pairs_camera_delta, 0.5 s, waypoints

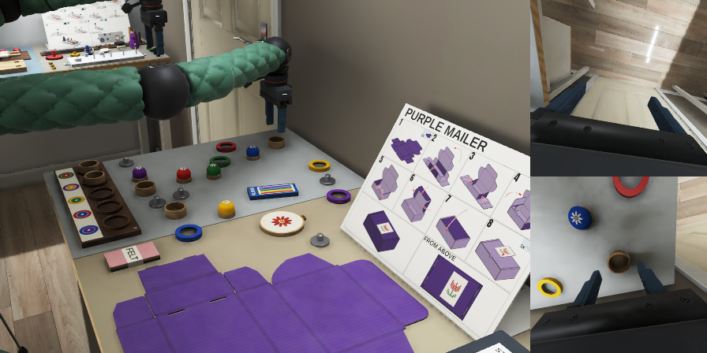R 30 -151 1663, 1 90 43, -44 -38 81, 63. L -357 -420 1863, 1 90 43, -44 -38 82, 110. Base. Camera 647, -1 -90 -43

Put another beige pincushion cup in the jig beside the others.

R: position x=+3 y=+43 z=+21 rotation rx=+0.1 ry=+0.2 rz=-0.5 | L: position x=+0 y=+0 z=-1 rotation rx=+0.1 ry=+0.0 rz=+0.0 | base forward=+0 left=+0 turn_left=+0.0
